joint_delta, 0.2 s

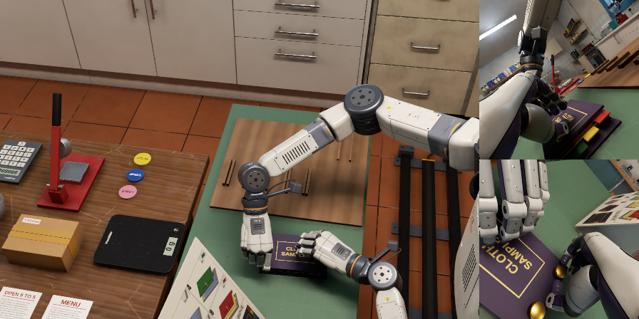R joints 77 37 -99 74 124 -61 -83, 553 -143 26, 0 0 -100, -26 96 0, 13, tips 17 27 106, 17 67 108, 7 43 74, -10 41 66, -21 39 60. L joints 17 4 -72 101 -52 -53 67, 444 -180 49, 63 -30 -71, -64 31 -70, 14, tips 15 -33 123, 21 -62 126, 4 -62 125, -12 -63 122, -28 -65 109. Torso joints 688. Base. Camera 378 761 1304, 17 -69 -71, -98 -20 -4

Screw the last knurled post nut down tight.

R500401505363501300254501t500500500i500500500m500501499l500500500 L499501499487499504506527t498527502i500500500m500500500r500499500 T499 B500500500
